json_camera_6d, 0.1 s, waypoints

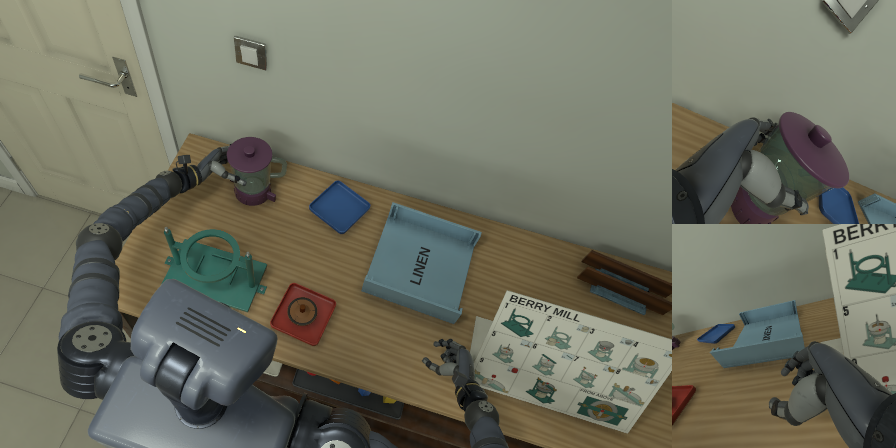R 241 321 1361, -66 -8 75, 60 -66 45, 22, tips 15 21 124, 15 73 125, 6 43 74, -10 40 66, -21 39 59. L -263 -165 1566, 93 19 31, 0 85 -52, 96, tips 15 10 123, 21 -110 121, 4 -109 123, -13 -106 122, -28 -104 102. Base. Camera 1399, 8 -51 -85
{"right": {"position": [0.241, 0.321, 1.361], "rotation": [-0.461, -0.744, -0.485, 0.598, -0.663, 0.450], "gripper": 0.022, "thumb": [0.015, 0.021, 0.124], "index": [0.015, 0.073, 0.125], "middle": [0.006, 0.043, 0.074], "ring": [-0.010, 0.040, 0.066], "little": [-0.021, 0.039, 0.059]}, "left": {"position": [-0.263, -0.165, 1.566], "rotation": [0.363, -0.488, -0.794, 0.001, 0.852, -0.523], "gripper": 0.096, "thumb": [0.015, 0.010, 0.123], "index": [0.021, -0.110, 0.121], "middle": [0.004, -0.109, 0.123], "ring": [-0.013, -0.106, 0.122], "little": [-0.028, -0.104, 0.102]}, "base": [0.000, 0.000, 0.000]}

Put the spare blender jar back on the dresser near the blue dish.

{"right": {"position": [0.242, 0.321, 1.361], "rotation": [-0.457, -0.747, -0.483, 0.605, -0.659, 0.447], "gripper": 0.024, "thumb": [0.016, 0.020, 0.124], "index": [0.015, 0.073, 0.125], "middle": [0.006, 0.044, 0.074], "ring": [-0.010, 0.040, 0.066], "little": [-0.021, 0.039, 0.059]}, "left": {"position": [-0.264, -0.164, 1.566], "rotation": [0.361, -0.487, -0.795, -0.006, 0.852, -0.524], "gripper": 0.096, "thumb": [0.016, 0.014, 0.122], "index": [0.021, -0.115, 0.119], "middle": [0.003, -0.114, 0.121], "ring": [-0.013, -0.111, 0.120], "little": [-0.028, -0.110, 0.099]}, "base": [0.000, 0.000, 0.000]}
